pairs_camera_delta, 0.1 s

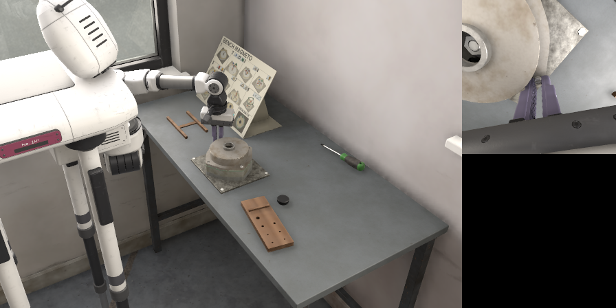R -47 -52 1807, 0 82 57, -99 -10 14, 9. Base. Camera 1065, 0 -82 -57

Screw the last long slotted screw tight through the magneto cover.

position x=+1 y=+0 z=+0 rotation rx=+0.0 ry=+1.2 rz=+0.9 grip=+15
